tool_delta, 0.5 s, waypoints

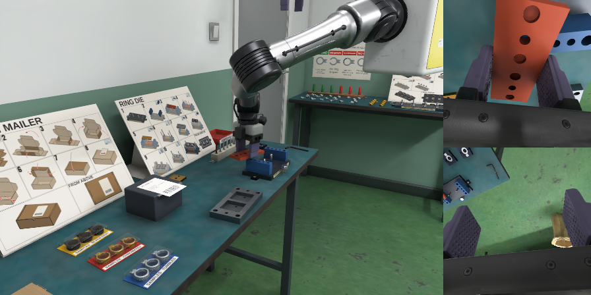R 318 -122 1689, 0 100 0, 73 0 68, 94. L 90 384 1149, 0 100 -1, 67 0 -74, 50. Base. Camera 1271, 0 31 95, 100 0 0

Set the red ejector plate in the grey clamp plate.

R500500500 L590515508499500467490 B500500500
